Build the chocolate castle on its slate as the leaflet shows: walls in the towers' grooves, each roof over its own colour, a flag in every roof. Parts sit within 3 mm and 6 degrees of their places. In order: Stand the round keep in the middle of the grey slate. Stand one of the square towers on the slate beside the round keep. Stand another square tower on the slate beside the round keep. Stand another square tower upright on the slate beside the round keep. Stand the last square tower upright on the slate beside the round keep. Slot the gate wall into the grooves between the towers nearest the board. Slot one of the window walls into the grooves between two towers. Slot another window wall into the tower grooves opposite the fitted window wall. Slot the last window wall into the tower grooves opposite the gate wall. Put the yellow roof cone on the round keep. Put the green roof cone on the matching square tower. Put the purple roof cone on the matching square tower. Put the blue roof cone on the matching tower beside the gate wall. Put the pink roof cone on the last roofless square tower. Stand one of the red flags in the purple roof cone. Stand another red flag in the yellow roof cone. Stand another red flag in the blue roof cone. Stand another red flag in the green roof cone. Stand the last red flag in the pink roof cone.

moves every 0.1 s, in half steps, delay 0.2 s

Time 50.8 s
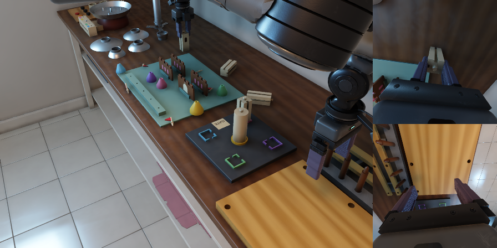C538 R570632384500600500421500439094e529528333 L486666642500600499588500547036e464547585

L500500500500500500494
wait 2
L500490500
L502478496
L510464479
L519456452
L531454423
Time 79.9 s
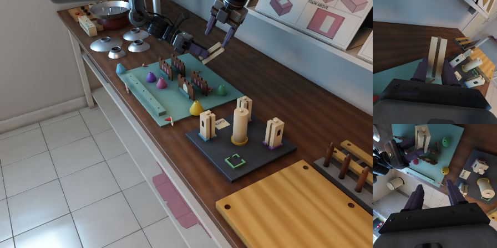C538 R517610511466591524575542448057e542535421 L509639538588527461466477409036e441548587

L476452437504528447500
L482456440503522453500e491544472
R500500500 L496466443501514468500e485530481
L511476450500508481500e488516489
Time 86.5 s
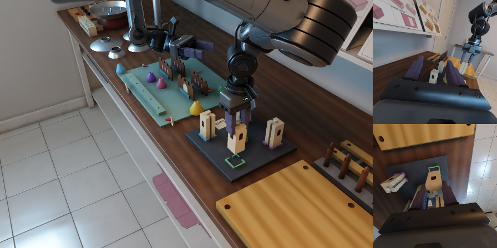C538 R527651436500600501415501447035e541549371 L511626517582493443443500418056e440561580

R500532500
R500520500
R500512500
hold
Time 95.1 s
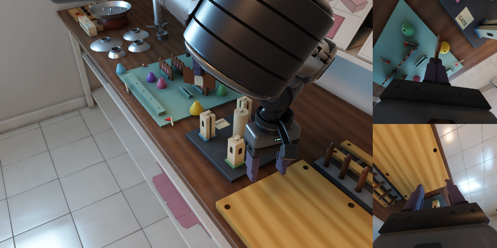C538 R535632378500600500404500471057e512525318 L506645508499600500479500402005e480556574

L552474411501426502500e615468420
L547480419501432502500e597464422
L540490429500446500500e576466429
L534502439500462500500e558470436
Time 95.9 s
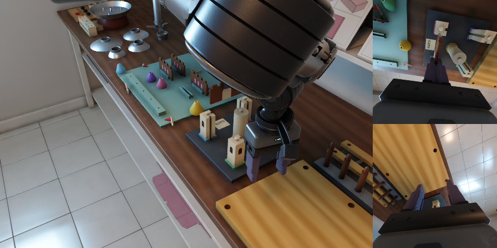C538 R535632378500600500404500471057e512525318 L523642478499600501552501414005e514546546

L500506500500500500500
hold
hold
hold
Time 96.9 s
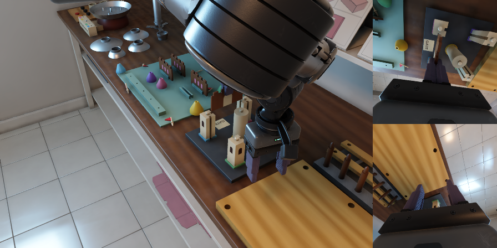C538 R535632378500600500404500471057e512525318 L523646478500600500553500415005e514547545

L500510500
L500506500
hold
hold
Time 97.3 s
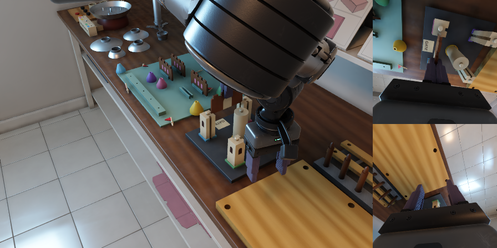C538 R535632378500600500404500471057e512525318 L523648478500600500553500415005e514549545

hold
L500510500
L500522500
L499538498
L500550500
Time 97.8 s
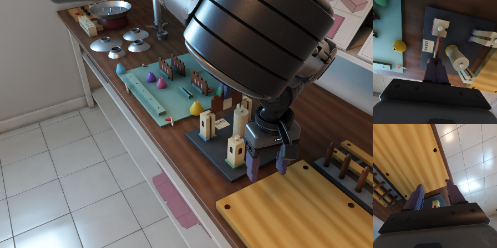C538 R535632378500600500404500471057e512525318 L523650478500600500553500415005e513550545

L500558500
L500556500
L500550500
L502542499
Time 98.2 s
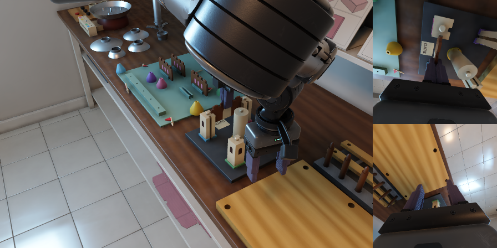C538 R535632378500600500404500471057e512525318 L523661478500600500553500415005e511556542

L500528500
L500514500
hold
hold
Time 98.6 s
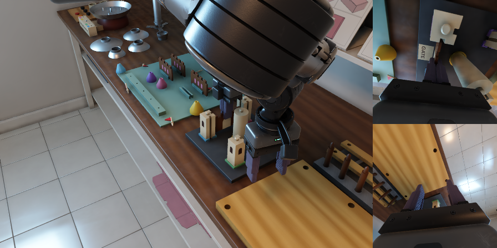C538 R535632378500600500404500471057e512525318 L523669478500600500553500415005e510559540

L500500500500500500523
hold
hold
hold
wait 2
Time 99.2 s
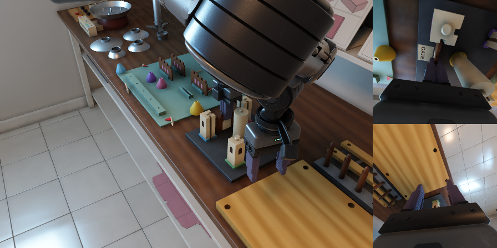C538 R535632378500600500404500471057e512525318 L523669478500600500553500415014e510559540

hold
hold
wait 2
L500490500
L499478503500498500500
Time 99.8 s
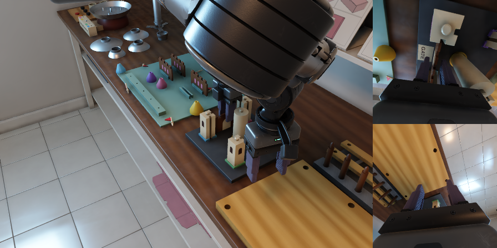C538 R535632378500600500404500471057e512525318 L523669478500600500553500415028e510559540

L498458511500496500500
L493444526500490500500e502468539
L483448554500468500500
L472464582500446500500
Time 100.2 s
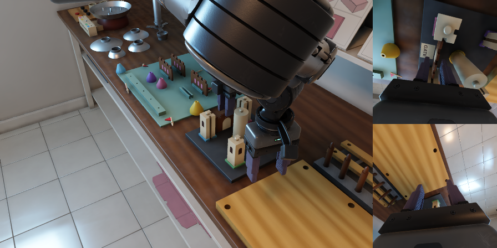C538 R535632378500600500404500471057e512525318 L523660481500600500556500417028e510555545

L466476601500432500500
L465484611498424501500
L464490614499420503500
L462496613501420502500e416472583
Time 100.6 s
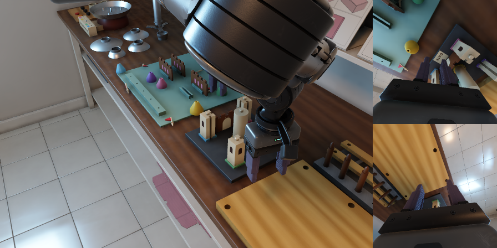C538 R535632378500600500404500471057e512525318 L515654505500600499592499460028e497550566

L466500608500424500500e415468572
L466504608500426500500e413470561
L469510599500432500500
L473514587500440500500
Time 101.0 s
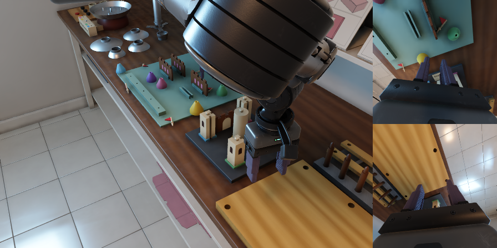C538 R535632378500600500404500471057e512525318 L508653526500600500599500511028e478544582

L478520572500452500500
L483526559500466500500
L489530538500482500500
L495532518500494500500
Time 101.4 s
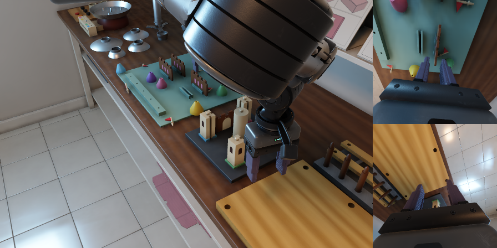C538 R535632378500600500404500471057e512525318 L503658543500600500588500547028e465541588

L499526506
L498516501
hold
hold
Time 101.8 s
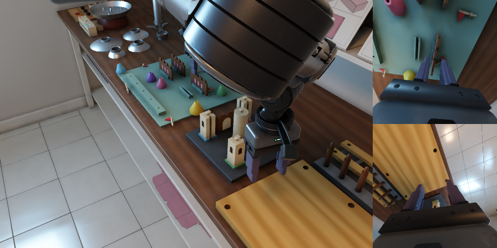C538 R535632378500600500404500471057e512525318 L502663545500600500587500549028e465543587

hold
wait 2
L502508499
L501518497
L501528497
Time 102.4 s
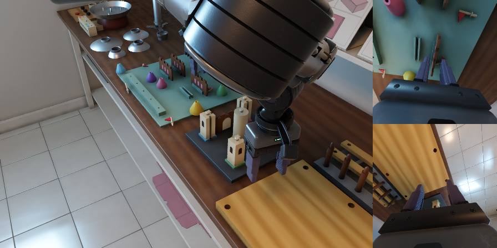C538 R535632378500600500404500471057e512525318 L502664545500600500587500549028e465543587

L500534500
L500526500
L499512498
L500504500
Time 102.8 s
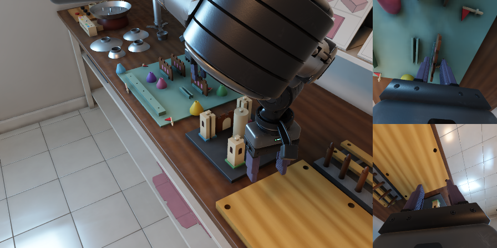C538 R535632378500600500404500471057e512525318 L502670545500600500587500549028e467547585

L500502500
hold
L500500500500500500472
hold
hold
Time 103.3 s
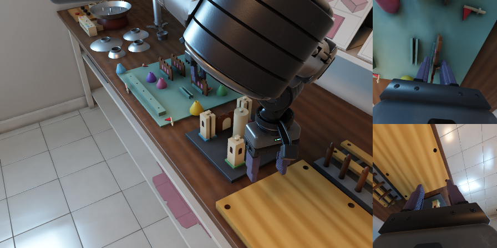C538 R535632378500600500404500471057e512525318 L502671545500600500587500549028e467547585

hold
hold
hold
hold
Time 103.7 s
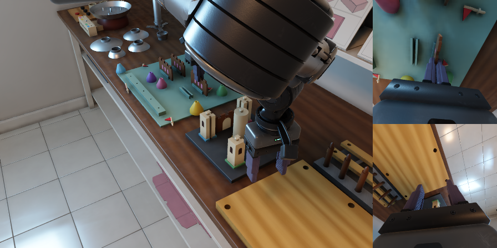C538 R535632378500600500404500471057e512525318 L502671545500600500587500549005e467547585

hold
L500490500
L501476497e500484507
L506454491e500474512
L514434481e502472511
L531426456e522482500
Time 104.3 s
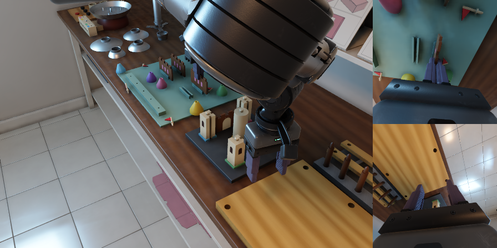C538 R535632378500600500404500471057e512525318 L502665544500600500587500549005e467544586

L545426430500498500500e548496486
L556434411
L562442405501498502500
L565448398
